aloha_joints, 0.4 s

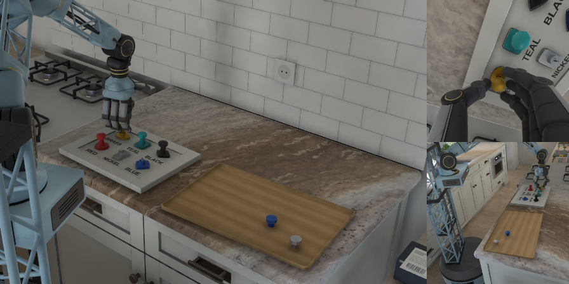R joints -31 62 -39 82 45 52 160, 831 97 986, -1 0 -100, -100 2 0, 30, tips 0 -26 176, 30 17 177, 0 28 179, -30 17 177. Torso joints 679. Camera -863 -718 1913, 85 25 -47, 29 -96 2
[-0.540, 1.086, -0.686, 1.435, 0.783, 0.911, 2.785, 0.20, 0.000, -0.026, 0.176, 0.030, 0.017, 0.177, 0.000, 0.028, 0.179, -0.030, 0.017, 0.177, 0.679]

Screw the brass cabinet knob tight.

[-0.456, 1.032, -0.531, 1.437, 0.610, 0.845, 2.128, 0.26, 0.000, -0.032, 0.176, 0.030, 0.026, 0.177, 0.000, 0.033, 0.178, -0.030, 0.026, 0.177, 0.679]
